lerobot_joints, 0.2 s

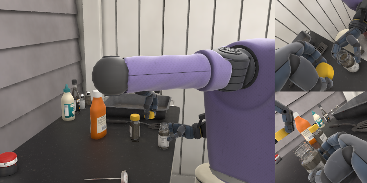R joints 68 -1 -117 93 -36 -56 -172, 383 211 46, 1 97 -24, 100 -1 1, 35, tips 17 11 105, 26 62 107, 7 62 107. L joints 111 82 -111 132 90 -45 -11, 407 272 145, 1 1 -100, -53 85 0, 30, tips 17 -15 106, 26 -60 106, 7 -60 106. Torso joints 254. Camera -365 842 488, 80 -54 -26, -55 -83 1
{"right_j1.pos": 68.4, "right_j2.pos": -1.4, "right_j3.pos": -117.0, "right_j4.pos": 93.3, "right_j5.pos": -35.9, "right_j6.pos": -55.9, "right_j7.pos": -171.9, "right_grip.pos": 43, "right_thumb_x.pos": 17.0, "right_thumb_y.pos": 10.9, "right_thumb_z.pos": 105.4, "right_index_x.pos": 26.3, "right_index_y.pos": 61.7, "right_index_z.pos": 106.9, "right_middle_x.pos": 7.2, "right_middle_y.pos": 61.7, "right_middle_z.pos": 106.9, "left_j1.pos": 110.8, "left_j2.pos": 82.0, "left_j3.pos": -110.6, "left_j4.pos": 131.7, "left_j5.pos": 90.3, "left_j6.pos": -44.9, "left_j7.pos": -11.1, "left_grip.pos": 36, "left_thumb_x.pos": 17.4, "left_thumb_y.pos": -14.7, "left_thumb_z.pos": 105.5, "left_index_x.pos": 26.3, "left_index_y.pos": -59.9, "left_index_z.pos": 106.4, "left_middle_x.pos": 7.2, "left_middle_y.pos": -59.9, "left_middle_z.pos": 106.5, "t1.pos": 253.8}

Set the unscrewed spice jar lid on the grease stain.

{"right_j1.pos": 68.2, "right_j2.pos": -1.4, "right_j3.pos": -117.3, "right_j4.pos": 92.9, "right_j5.pos": -36.0, "right_j6.pos": -55.8, "right_j7.pos": -171.9, "right_grip.pos": 24, "right_thumb_x.pos": 18.6, "right_thumb_y.pos": 49.3, "right_thumb_z.pos": 92.6, "right_index_x.pos": 26.3, "right_index_y.pos": 35.3, "right_index_z.pos": 94.4, "right_middle_x.pos": 7.2, "right_middle_y.pos": 45.3, "right_middle_z.pos": 101.4, "left_j1.pos": 106.1, "left_j2.pos": 82.6, "left_j3.pos": -112.7, "left_j4.pos": 129.0, "left_j5.pos": 83.5, "left_j6.pos": -39.6, "left_j7.pos": -7.2, "left_grip.pos": 18, "left_thumb_x.pos": 21.5, "left_thumb_y.pos": -52.5, "left_thumb_z.pos": 91.0, "left_index_x.pos": 26.3, "left_index_y.pos": -34.2, "left_index_z.pos": 94.4, "left_middle_x.pos": 7.2, "left_middle_y.pos": -45.2, "left_middle_z.pos": 101.4, "t1.pos": 253.5}
